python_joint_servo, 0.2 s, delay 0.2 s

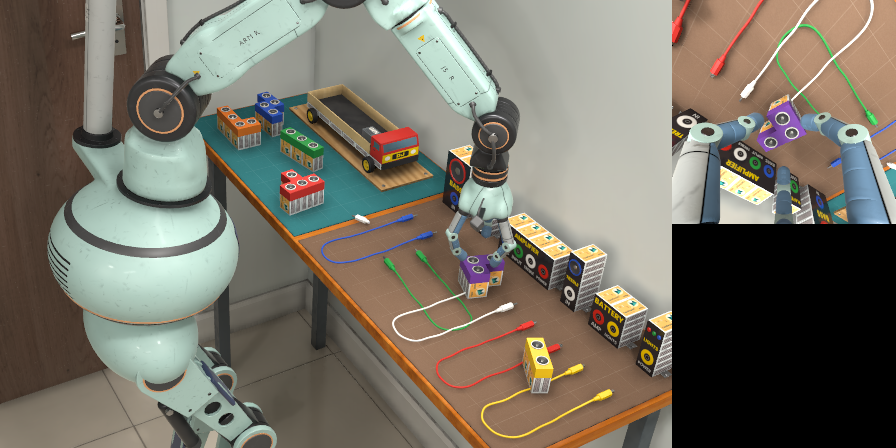R joints 39 38 95 7 41 -146, 407 -342 93, 1 -1 -100, -21 98 -1, 70, tips 0 -34 146, 26 15 147, -57 32 147. Torso joints 287. Base. Camera -560 -1417 1104, 44 70 -56, 86 -50 4
arm.servo_j([0.679, 0.665, 1.650, 0.120, 0.717, -2.551])
arm.gripper.move(0.070)
arm.move_thumb(0.000, -0.034, 0.146)
arm.move_index(0.026, 0.015, 0.147)
arm.move_middle(-0.057, 0.032, 0.147)
torso.move(0.287)
base.move(0.000, 0.000, 0.000)

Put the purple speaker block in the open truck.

arm.servo_j([0.680, 0.715, 1.664, 0.129, 0.655, -2.558])
arm.gripper.move(0.071)
arm.move_middle(-0.056, 0.033, 0.146)
